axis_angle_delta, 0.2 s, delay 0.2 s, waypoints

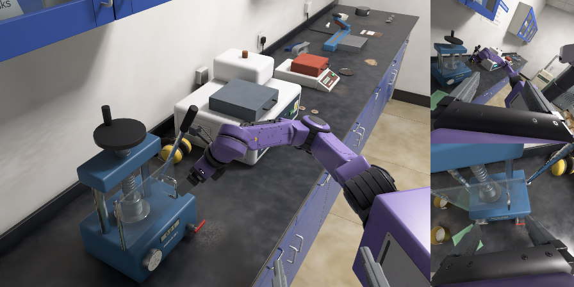R 462 -477 310, 44 -38 -82, -66 -75 0, 94. L 392 81 612, -28 -95 -14, -93 24 26, 94. Camera 592 343 1003, -19 -80 -57, -97 23 1

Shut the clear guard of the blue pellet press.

done
